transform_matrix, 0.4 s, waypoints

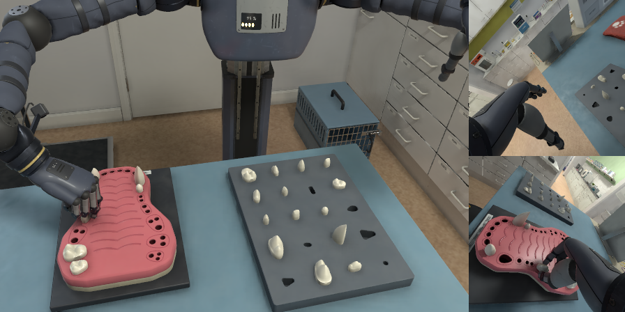R 535 -385 72, 0 1 -100, 20 98 1, 6, tips 16 32 125, 16 61 126, 7 44 65, -10 42 58, -22 42 52. L 546 274 324, 0 0 -100, -100 0 0, 96, tips 15 12 123, 21 -106 124, 4 -106 125, -13 -107 122, -28 -104 102. Base. Camera 1133 -159 682, -77 8 -63, 8 100 2
right matrix: -0.979 0.203 0.000 0.535 0.203 0.979 0.009 -0.385 0.002 0.008 -1.000 0.072; gripper: 0.006; thumb: 0.016 0.032 0.125; index: 0.016 0.061 0.126; middle: 0.007 0.044 0.065; ring: -0.010 0.042 0.058; little: -0.022 0.042 0.052
left matrix: 0.000 -1.000 -0.001 0.546 -1.000 0.000 -0.001 0.274 0.001 0.001 -1.000 0.324; gripper: 0.096; thumb: 0.015 0.012 0.123; index: 0.021 -0.106 0.124; middle: 0.004 -0.106 0.125; ring: -0.013 -0.107 0.122; little: -0.028 -0.104 0.102
base: 0.000 0.000 0.000

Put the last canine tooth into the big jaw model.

right matrix: -0.979 0.203 0.001 0.536 0.203 0.979 0.009 -0.383 0.001 0.008 -1.000 0.095; gripper: 0.018; thumb: 0.016 0.024 0.124; index: 0.015 0.071 0.125; middle: 0.007 0.044 0.069; ring: -0.010 0.041 0.062; little: -0.022 0.041 0.054
left matrix: 0.000 -1.000 0.000 0.546 -1.000 0.000 -0.001 0.274 0.001 0.000 -1.000 0.324
